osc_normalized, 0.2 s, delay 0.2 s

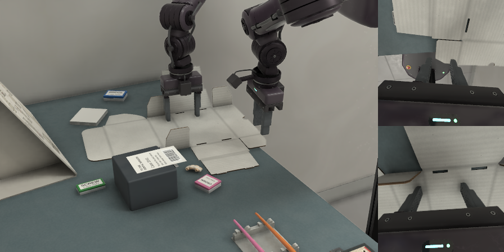R 512 -179 15, 0 0 -100, -99 -16 0, 77. L 335 22 60, 2 -11 -99, 17 -98 11, 35. Base. Camera 650 1084 614, -11 -89 -45, -99 14 -3

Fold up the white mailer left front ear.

[0.000, 0.000, 0.000, 0.000, 0.000, 0.000, -0.41, 0.011, -0.004, 0.000, 0.000, 0.000, 0.000, 0.36, 0.000, 0.000, 0.000]
